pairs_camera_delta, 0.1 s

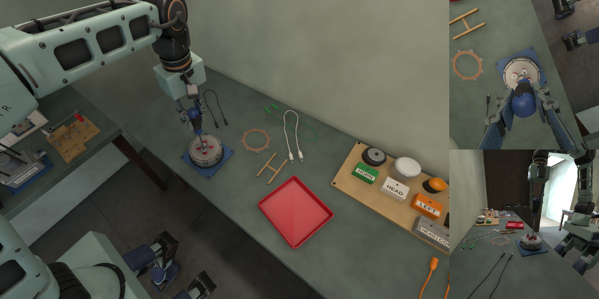R -87 -90 583, 7 52 85, -75 59 -30, 31. Base. Camera 689, -9 -53 -84

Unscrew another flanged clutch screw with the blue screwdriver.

position x=+0 y=+1 z=+2 rotation rx=-2.6 ry=-15.6 rz=-24.9 grip=-30 | base forward=+0 left=+0 turn_left=+0.0
